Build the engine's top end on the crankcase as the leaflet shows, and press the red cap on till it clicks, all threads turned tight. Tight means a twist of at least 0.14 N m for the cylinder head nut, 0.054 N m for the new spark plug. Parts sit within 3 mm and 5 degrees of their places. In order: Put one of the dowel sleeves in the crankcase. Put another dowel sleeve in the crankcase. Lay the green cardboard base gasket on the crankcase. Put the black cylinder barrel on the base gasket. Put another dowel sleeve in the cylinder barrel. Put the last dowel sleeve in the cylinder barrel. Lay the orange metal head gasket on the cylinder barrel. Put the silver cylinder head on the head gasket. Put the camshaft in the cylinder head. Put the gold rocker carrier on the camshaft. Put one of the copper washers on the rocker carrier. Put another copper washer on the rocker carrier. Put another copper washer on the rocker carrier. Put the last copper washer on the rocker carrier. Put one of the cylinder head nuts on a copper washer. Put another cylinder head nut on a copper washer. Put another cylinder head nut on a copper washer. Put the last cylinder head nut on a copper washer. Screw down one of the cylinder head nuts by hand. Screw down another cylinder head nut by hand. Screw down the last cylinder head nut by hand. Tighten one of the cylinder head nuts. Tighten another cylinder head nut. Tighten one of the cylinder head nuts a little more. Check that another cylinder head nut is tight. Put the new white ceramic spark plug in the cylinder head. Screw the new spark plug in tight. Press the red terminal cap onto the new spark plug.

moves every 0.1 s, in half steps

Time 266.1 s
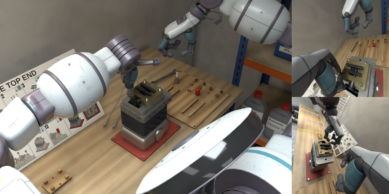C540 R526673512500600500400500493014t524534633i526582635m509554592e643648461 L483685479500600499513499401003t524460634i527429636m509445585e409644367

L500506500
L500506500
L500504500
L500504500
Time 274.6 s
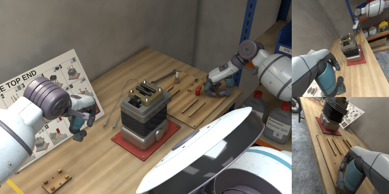C540 R574739533501600500400501501002t524541633i527571635m509554591e659705445 L451686430500600499474499404012t524465634i526419636m509446593e381658313

Rm500500496
Rm500500496
hold
Rm500500496
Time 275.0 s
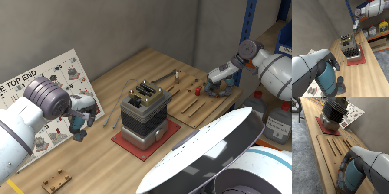C540 R574739533501600500400501501001t524541633i527571636m509553586e659705445 L451686430500600499474499404012t524465634i526419636m509446593e381658313

R500500500
R500496500m500501497
R500490500
R500478500
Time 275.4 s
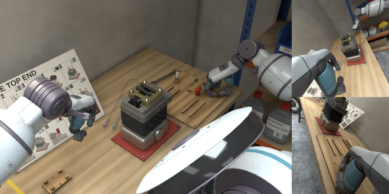C540 R574739533501600500400501501001t524541633i527571636m509554582e659705445 L451686430500600499474499404012t524465634i526419636m509446593e381658313

R498464498m500501498
R486446488
R472432476
R458422464498500500500
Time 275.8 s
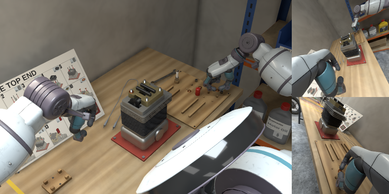C540 R572728531501600500400501501002t524541634i527571636m509555581e658703446 L452686430500600499474499404012t524465634i526419636m509446593e381658313

R448420458
R441424451
R436428446
R429438441
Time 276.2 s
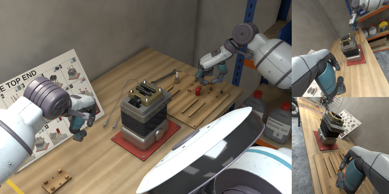C540 R560712521501600500400501501002t524541633i527571636m509555580e657697449 L451686430500600499474499404012t524465634i526419636m509446593e381658313

R427444439e496458515
R425448437
R425448437
R425450437
